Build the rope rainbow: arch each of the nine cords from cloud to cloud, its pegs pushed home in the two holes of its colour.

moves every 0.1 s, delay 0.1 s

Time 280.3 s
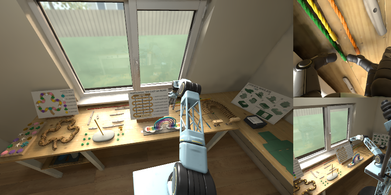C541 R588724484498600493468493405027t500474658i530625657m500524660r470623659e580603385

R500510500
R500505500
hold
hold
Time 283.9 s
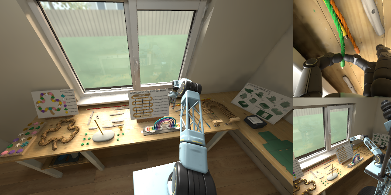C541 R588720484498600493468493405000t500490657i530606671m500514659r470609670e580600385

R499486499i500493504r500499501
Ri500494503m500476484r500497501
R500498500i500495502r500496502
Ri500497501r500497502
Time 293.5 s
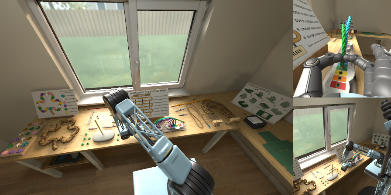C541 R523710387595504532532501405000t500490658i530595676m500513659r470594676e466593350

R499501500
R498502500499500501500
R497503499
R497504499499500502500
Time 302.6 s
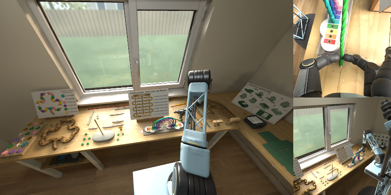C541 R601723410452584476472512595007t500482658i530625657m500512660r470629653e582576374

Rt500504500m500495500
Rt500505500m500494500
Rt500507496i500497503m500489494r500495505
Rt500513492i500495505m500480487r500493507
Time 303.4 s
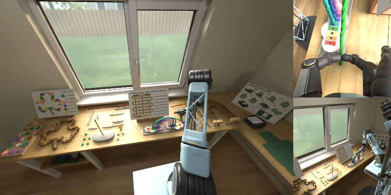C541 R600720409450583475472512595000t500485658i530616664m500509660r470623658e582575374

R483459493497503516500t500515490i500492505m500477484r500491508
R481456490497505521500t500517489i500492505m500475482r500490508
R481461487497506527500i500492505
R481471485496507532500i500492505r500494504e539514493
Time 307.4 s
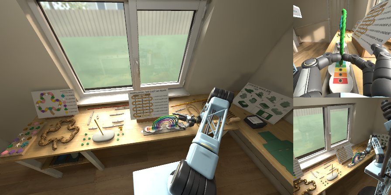C541 R582710396401504486486500599000t500486659i530594676m500509661r470594676e622603367

R498503499501499498500
R498505499501499498500
R498507500500500498500
R499507500t500516489m500475482r500501500
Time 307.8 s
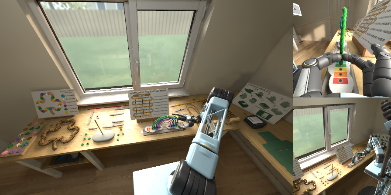C541 R582712396401506485485500599000t500486659i530594676m500509661r470594676e621603367

R499508499t500514491i500502499m500478485r500502499
R500510500t500512492i500504498m500481488r500504498
R500508500t500511494i500507497m500483490r500506497
R500506500t500511493i500507497m500482489r500507496
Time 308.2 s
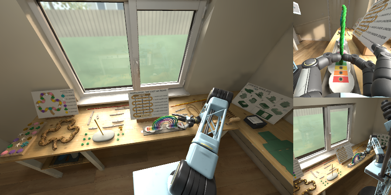C541 R581713396401506485485500599000t500485659i530597675m500509661r470597675e621604368

Rt500512492i500506497m500482488r500506497
Rt500513492m500481487
Rm500480487
Rt500514491
Rm500479486r500499500
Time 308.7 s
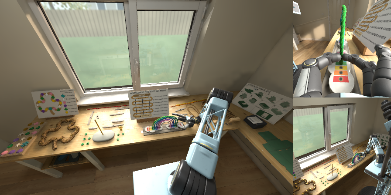C541 R582713396401507485485500599000t500485659i530604671m500509661r470604672e621604368

Rt500507495i500504498m500488491r500504498
R500505500t500491500i500513492m500508498r500513491
R500504500t500482501i500519487m500524500r500519487
R500501500t500480502i500517487m500526500
R500497500t500481501i500510492r500510492
R501496500t500489500m500509500r500505496
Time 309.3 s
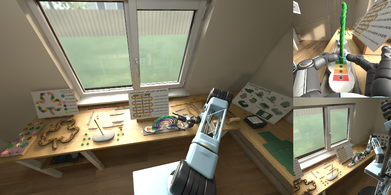C541 R581714396401507485485500599031t500473660i530620661m500527661r470620661e621605367

R504497500m500502500
R508496502501499499500t500499499
R512492510503495497500
R515488519506489495500e487497508
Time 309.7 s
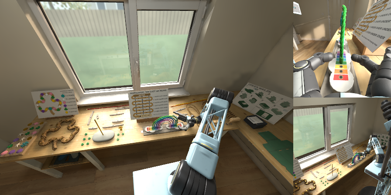C541 R583713396401507485485500599050t500462659i530625657m500536661r470625657e622604367

R517486533511481491500e477500516
R518485544515474489500e470504520
R517488550518470488500
R515493550520469488500
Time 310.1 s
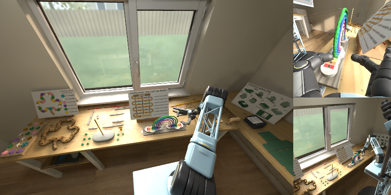C541 R591707409410522463460489591050t500462659i530625657m500536661r470625657e613603372

R514496551522467488500
R513499553525465488500
R511501553527464489500
R509503550529464490500
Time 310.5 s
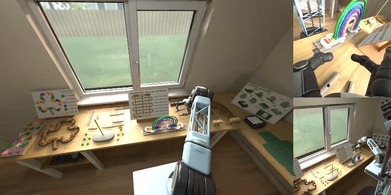C541 R598706430441552439421475555050t500463659i530625657m500536661r470625657e600612381

R509503548530464492500
R509502547531464495500
R509502547532465498500e479463498
R510502546533465502500e489460493
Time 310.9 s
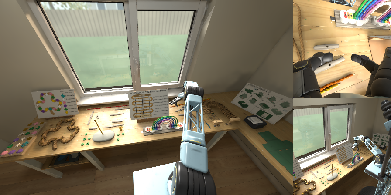C541 R603708451478582446404472496049t500463659i530625657m500536661r470625657e587609385

R510503545532465505500
R511505544530466508500
R510507540527469508500
R509511532523473507500
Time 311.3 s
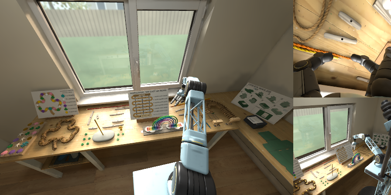C541 R608709471490597479423479440049t500463659i530625657m500536661r470625657e588598382

R506511522517480505500
R503510512511488503500
R501507506507494501500
hold
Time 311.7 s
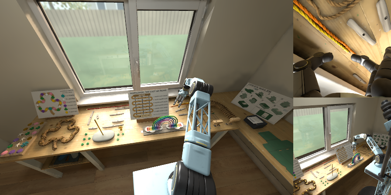C541 R610714482485599499448491415049t500463659i530625657m500536661r470625657e596599379

hold
hold
hold
Rt500502505m500494503
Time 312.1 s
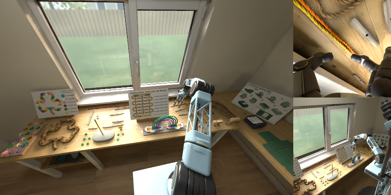C541 R610715482485599501448493415049t500463659i530625657m500536661r470625657e596598379

Rt500512504
Rt500509507m500494503
Rt500511505m500494503
Rt500513503m500494503
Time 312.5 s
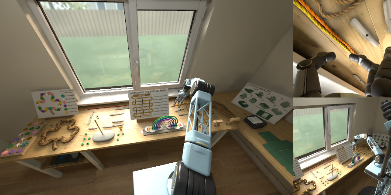C541 R610715482485599501448493415036t500470665i530625657m500530665r470625657e596598379

Rt500515501m500494503
Rt500516499m500494502
Rt500517497m500494502
Rt500514497m500494502
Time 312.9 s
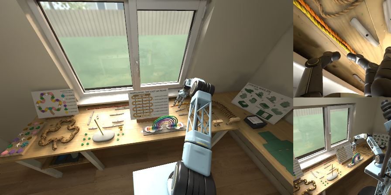C541 R610715482485599501448493415011t500488666i530625657m500522668r470625657e596598379

Rt500509498m500493502
Rt500504501m500493502
Rt500501503m500493502
Rt500499503m500493501
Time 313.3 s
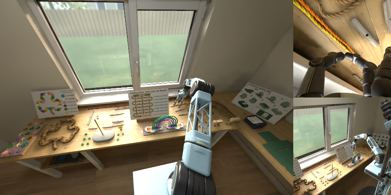C541 R610715482485599501448493415000t500495666i530625657m500516671r470625657e596598379

R500502499t500499503m500493501
R500505499500500501500t500498503m500493501
R501508499t500497504m500493501
R501509498t500496505m500493501
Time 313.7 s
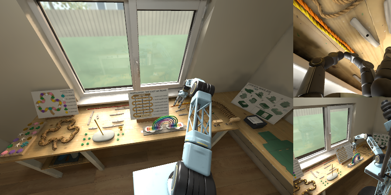C541 R610716482484599501448493415000t500493670i530625657m500513675r470625657e596598379

R500508498t500495505
R500506499
hold
R500501500m500497499
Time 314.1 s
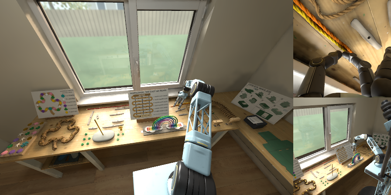C541 R610719481484599501448493415000t500487676i530625657m500509676r470625657e597600379

hold
hold
R499503500
R499507500
R500509500
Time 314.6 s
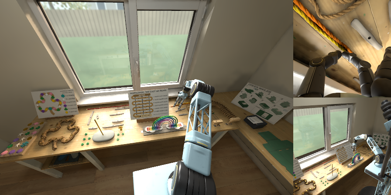C541 R610720481484599501448493415000t500487676i530625657m500508676r470625657e597601379

R500508500
R500505499
hold
hold
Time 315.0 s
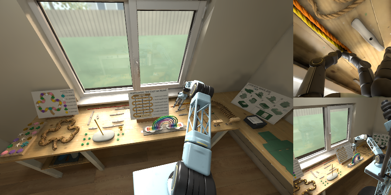C541 R610722481484599501448493415000t500487676i530625657m500508676r470625657e597602380

R500504502
R499504504
R496504507
R493504510
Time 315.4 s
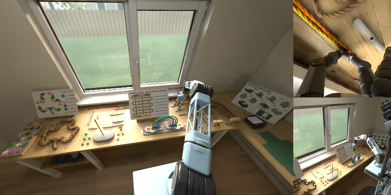C541 R610722482484599501448493415000t500487676i530625657m500508676r470625657e597603380

R492504512
R492503514
R492503512
R493501509
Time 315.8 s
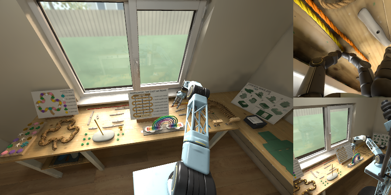C541 R607722487484599501448492415000t500487676i530625657m500508675r470625657e594608383

R496496505
R499491502
R500485500
R500483500
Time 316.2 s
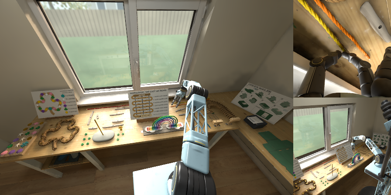C541 R606719489484599501448493415000t500487676i530625657m500508676r470625657e593608383

R500486500
R500491500
hold
hold
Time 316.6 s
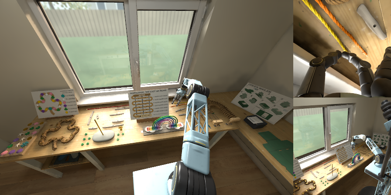C541 R606714489484599501448493415000t500487676i530625657m500508676r470625657e593606382

hold
hold
R500499500
hold
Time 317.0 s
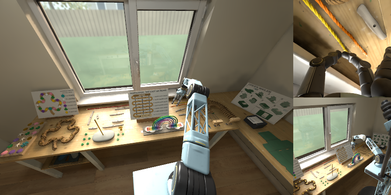C541 R606714489484599501448493415000t500487676i530625657m500508676r470625657e593606382

hold
hold
hold
hold
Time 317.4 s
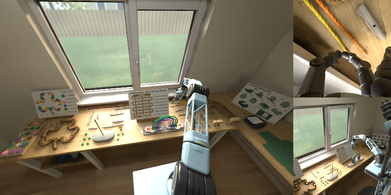C541 R606714489484599501448493415000t500487676i530625657m500508676r470625657e593606382

hold
hold
hold
hold
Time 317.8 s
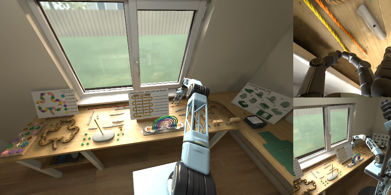C541 R606714489484599501448493415000t500487676i530625657m500508676r470625657e593606382

hold
hold
hold
hold
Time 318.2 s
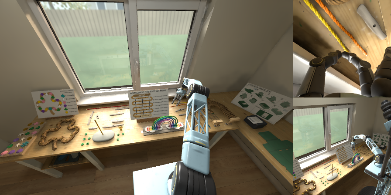C541 R606714489484599501448493415000t500487676i530625657m500508676r470625657e593606382

hold
R496508497496499494500t500481500m500523501
R493514494493498488500t500470492m500533494
R492512496494498490500t500476486m500527488
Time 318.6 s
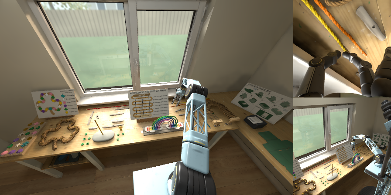C541 R604717488492600496449493414025t500475676i530625657m500523676r470625657e588607384

Rt500488482m500511484
Rt500499487m500498489
Rt500504493m500493495
Rm500491499
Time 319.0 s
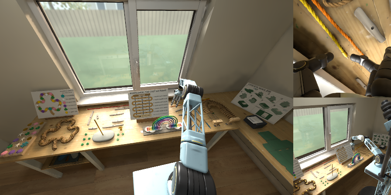C541 R604718487496600494449493414045t500464660i530625657m500533661r470625657e586608385

Rt500502499m500494499
Rt500503501m500495500
Rt500505501
Rt500501500i500499501m500494498r500499501
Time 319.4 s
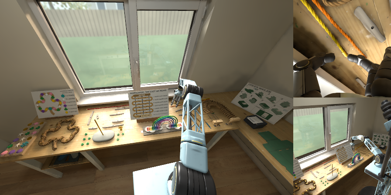C541 R604718487496600494449493414031t500470657i530625657m500525660r470625657e586608385

Rt500501501i500500499m500499500r500499500
Rt500503500i500500499
Rt500503499i500498501m500497499r500499501
Rt500503500i500501499m500501500r500505496
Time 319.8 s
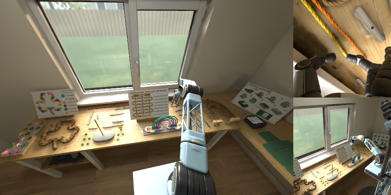C541 R604718487496600494449493414028t500472658i530624657m500523660r470621661e586608385

Ri500501500r500505496
Ri500501500
hold
hold
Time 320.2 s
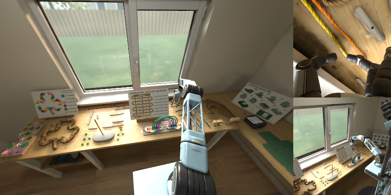C541 R604718487496600494449493414026t500474658i530625657m500523660r470624657e586608385

hold
hold
hold
hold
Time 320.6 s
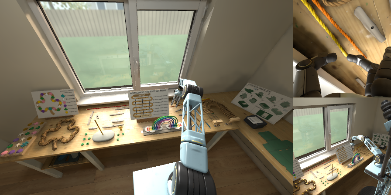C541 R604718487496600494449493414026t500474658i530624657m500523660r470625657e586608385

hold
hold
hold
hold
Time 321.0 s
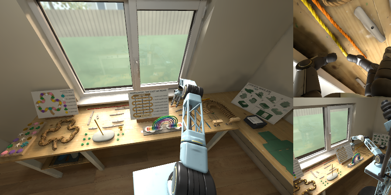C541 R604718487496600494449493414026t500474658i530624657m500523660r470625657e586608385

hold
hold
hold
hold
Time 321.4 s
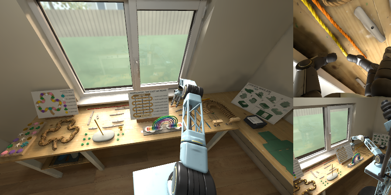C541 R604718487496600494449493414026t500474658i530624657m500523660r470625657e586608385

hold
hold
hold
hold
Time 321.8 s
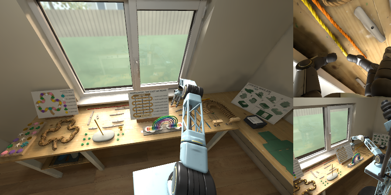C541 R604718487496600494449493414026t500474658i530624657m500523660r470625657e586608385

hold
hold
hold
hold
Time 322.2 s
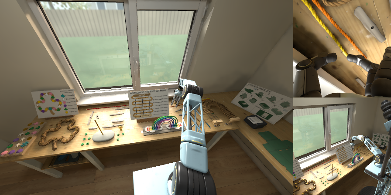C541 R604718487496600494449493414026t500474658i530624657m500523660r470625657e586608385

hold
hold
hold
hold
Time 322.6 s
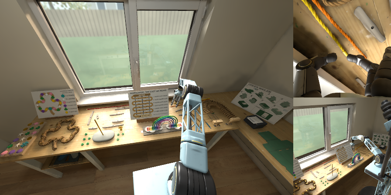C541 R604718487496600494449493414026t500474658i530624657m500523660r470625657e586608385

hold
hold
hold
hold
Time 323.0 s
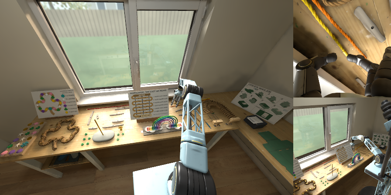C541 R604718487496600494449493414026t500474658i530624657m500523660r470625657e586608385

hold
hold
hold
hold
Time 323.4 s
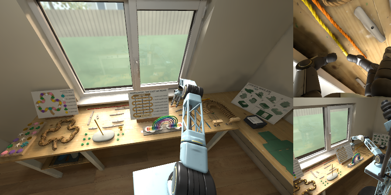C541 R604718487496600494449493414026t500474658i530624657m500523660r470625657e586608385

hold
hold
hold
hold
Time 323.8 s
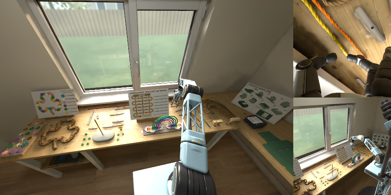C541 R604718487496600494449493414026t500474658i530624657m500523660r470625657e586608385

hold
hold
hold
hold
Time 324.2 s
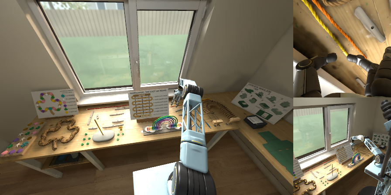C541 R604718487496600494449493414026t500474658i530624657m500523660r470625657e586608385

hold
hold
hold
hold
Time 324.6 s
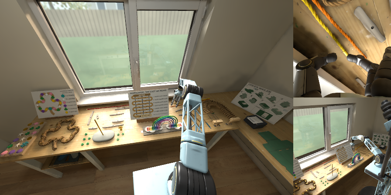C541 R604718487496600494449493414026t500474658i530624657m500523660r470625657e586608385

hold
R501504498500499500500
R501508497500498499500
R502514496500497499500
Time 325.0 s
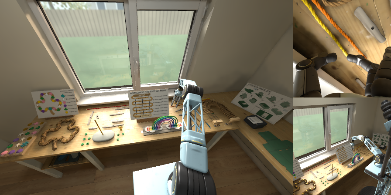C541 R604719487496600494450493414026t500474658i530624657m500523660r470625657e586608385

R502517496500496499500
R502517497500497500500
R501514499i500500499
R500511499
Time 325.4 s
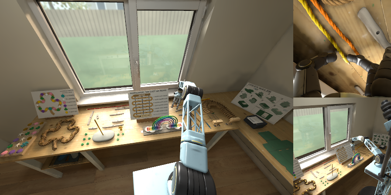C541 R605726486497600494454493412026t500474658i530624657m500523660r470625657e586611386

R500508499i500501499
R500503500
hold
hold
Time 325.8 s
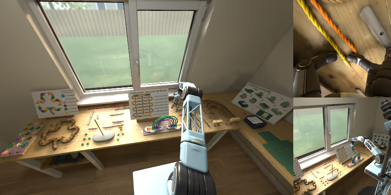C541 R605728486497600494454494412025t500475657i530625656m500523660r470625657e587613386

Rt500499501
hold
Rt500500501m500499500
Rt500504501m500496500
